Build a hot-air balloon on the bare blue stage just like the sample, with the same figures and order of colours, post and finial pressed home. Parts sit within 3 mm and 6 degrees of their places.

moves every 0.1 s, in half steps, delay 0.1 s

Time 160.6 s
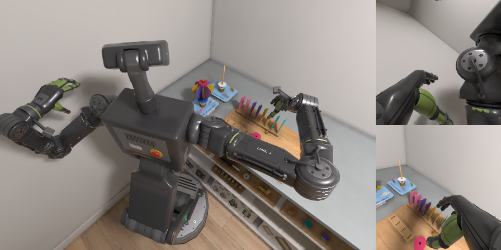C553 R592671396468593516543500590076t515501624i524592625m506592625r490540566l479539560e574620295 L379627383509571570460567438096t515512623i521394624m504394625r487393622l472396602e347677358

R503536415498464500500
R504552423498464500500
R504562429498464500500
R505570431498464500500
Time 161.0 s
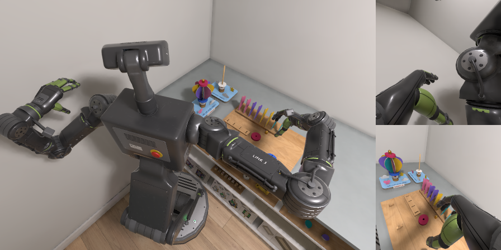C553 R593677377465594507518500598076t515501624i524592625m506592625r490540566l479539560e568625287 L379627383509571570460567438096t515512623i521394624m504394625r487393622l472396602e347677358

R503574435500466500500
R502576443500470500500
R502574455498474498500
R501568476498484498500
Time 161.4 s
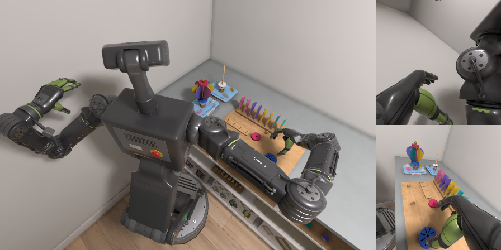C553 R593693362464593498494499600076t515501624i524592625m506592625r490540566l479539560e567630286 L379627383509571570460567438096t515512623i521394624m504394625r487393622l472396602e347677358

R499554492
R500530500
hold
hold
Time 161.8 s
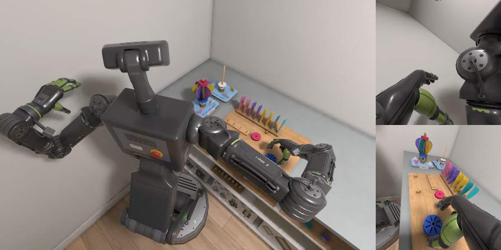C553 R594705358464593495487500599076t515501624i524592625m506592625r490540566l479539560e569633288 L379627383509571570460567438096t515512623i521394624m504394625r487393622l472396602e347677358

R498498502
hold
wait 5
R499496504
hold
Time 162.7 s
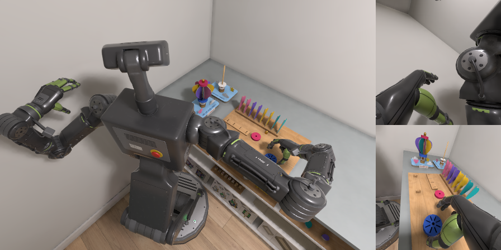C553 R594705358465593495487500599076t515501624i524592625m506592625r490540566l479539560e569633288 L379627383509571570460567438096t515512623i521394624m504394625r487393622l472396602e347677358

hold
hold
R498512502
R497526505
R495532507
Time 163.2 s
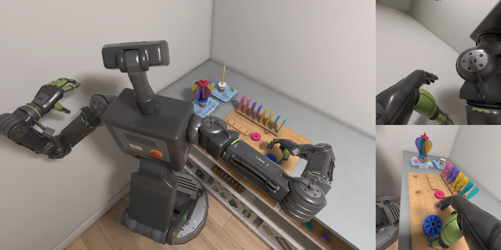C553 R594706358465593495487500599076t515501624i524592625m506592625r490540566l479539560e570633288 L379627383509571570460567438096t515512623i521394624m504394625r487393622l472396602e347677358

R497532505
R498532502
R500528502
R500516502
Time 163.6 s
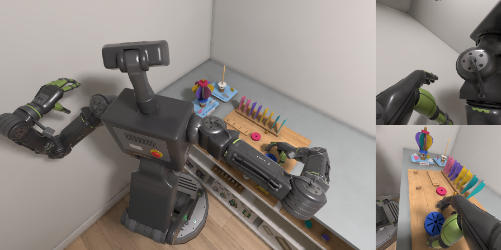C553 R593713358464593495487500599076t515501624i524592625m506592625r490540566l479539560e571635290 L379627383509571570460567438096t515512623i521394624m504394625r487393622l472396602e347677358

hold
hold
R498498502
hold
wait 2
